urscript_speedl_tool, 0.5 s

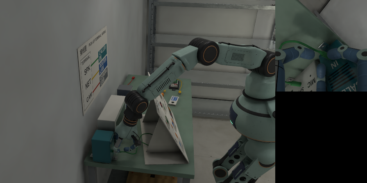R -67 746 939, -27 96 3, -96 -27 -4, 27, tips 0 -22 133, 18 11 133, -18 11 133. Base. Camera 797, 1 44 90, 100 -1 0

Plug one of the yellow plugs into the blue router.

speedl(in_tool([0.007, 0.039, -0.224, -0.24, 0.32, 0.06]), a=5)
rq_move(201)
set_thumb([0.000, 0.000, 0.000])
set_index([0.000, 0.000, 0.000])
set_middle([0.000, 0.000, 0.000])
set_base([0.000, 0.000, 0.000])
